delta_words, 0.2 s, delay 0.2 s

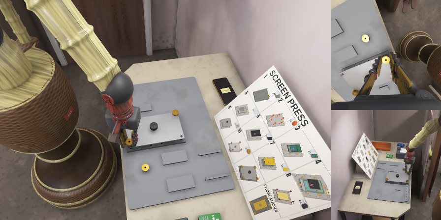R -113 707 366, 0 100 0, -99 0 16, 23. Base. Camera 779, 1 82 58, 100 -2 0

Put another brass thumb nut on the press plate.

R down 9 cw 6 close 10 B500500500
